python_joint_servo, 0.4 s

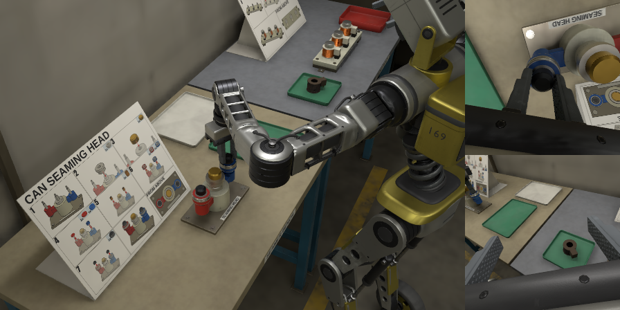R joints 5 59 34 124 -65 75 -30, 373 -266 323, 50 80 -34, 86 -50 9, 110. L joints 30 93 -30 116 -87 89 -160, 331 417 127, 0 0 -100, 8 100 0, 27. Torso joints 432. Base. Camera -478 1060 1004, 59 -48 -65, -64 -77 -1
right.servo_j([0.085, 1.032, 0.590, 2.161, -1.126, 1.316, -0.532])
right.gripper.move(0.110)
left.servo_j([0.524, 1.626, -0.524, 2.031, -1.525, 1.551, -2.784])
left.gripper.move(0.027)
torso.move(0.432)
base.move(0.000, 0.000, 0.000)

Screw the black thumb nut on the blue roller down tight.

left.servo_j([0.524, 1.626, -0.524, 2.031, -1.525, 1.551, -2.811])
left.gripper.move(0.037)
